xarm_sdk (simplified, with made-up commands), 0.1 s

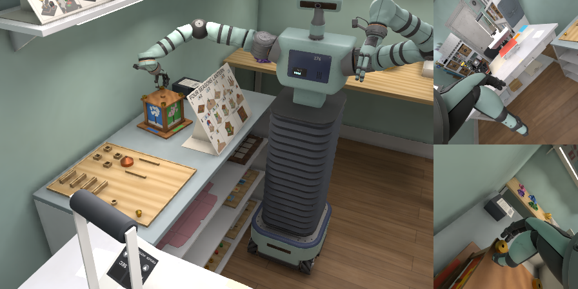R 254 -676 171, 0 1 -100, -99 13 0, 34, tips 13 16 104, 20 63 105, 5 63 105. L 471 259 512, 0 0 -100, -100 0 0, 81, tips 13 10 103, 18 -89 104, 3 -90 105. Base. Camera 1768 380 1036, -75 -37 -55, -45 90 0
right.set_servo_cartesian([254.2, -676.3, 171.4, 179.8, 0.3, -97.3])
right.set_gripper_position(363)
right.move_thumb(12.6, 15.8, 103.9)
right.move_index(20.0, 62.9, 105.1)
right.move_middle(5.4, 62.7, 105.1)
left.set_servo_cartesian([470.6, 258.7, 512.3, -179.9, 0.0, -90.0])
left.set_gripper_position(850)
left.move_thumb(12.7, 10.3, 103.3)
left.move_index(17.8, -89.0, 104.3)
left.move_middle(3.4, -89.5, 105.2)
base.move(0.0, 0.0, 0.0)

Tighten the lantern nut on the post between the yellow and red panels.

right.set_servo_cartesian([254.0, -675.4, 171.6, 179.7, 0.4, -72.3])
right.set_gripper_position(365)
right.move_thumb(12.7, 15.6, 104.0)
right.move_index(20.0, 63.0, 105.1)
right.move_middle(5.4, 62.8, 105.0)
left.set_servo_cartesian([469.9, 259.6, 512.4, -179.9, 0.0, -90.0])
base.move(0.1, 0.0, 0.0)
